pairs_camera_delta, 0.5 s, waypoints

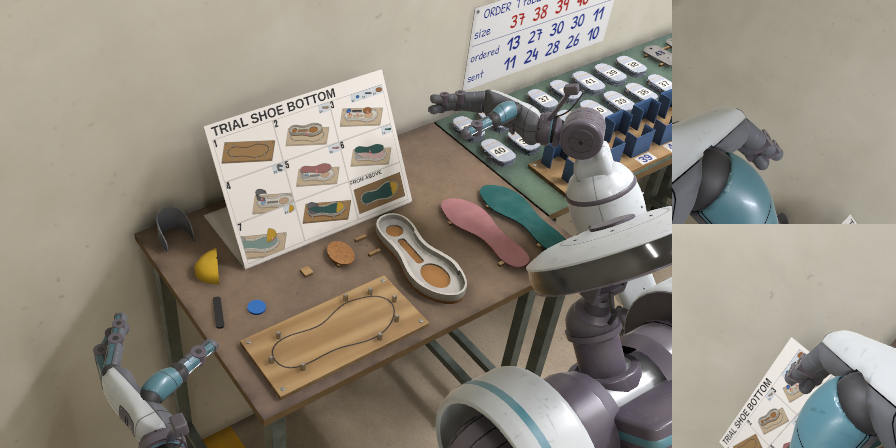R 229 -210 1687, -95 19 -25, -32 -52 80, 119, tips 21 -14 152, 30 130 154, 6 130 155. L -257 169 1280, 28 -63 73, 96 21 -18, 119, tips 21 13 152, 30 -130 154, 6 -130 154. Base. Camera 1249, 3 -74 -67

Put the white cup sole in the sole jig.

R: position x=+0 y=+0 z=+1 rotation rx=+0.0 ry=+0.1 rz=+0.0 | L: position x=+1 y=-1 z=+1 | base forward=-32 left=+47 turn_left=+1.3
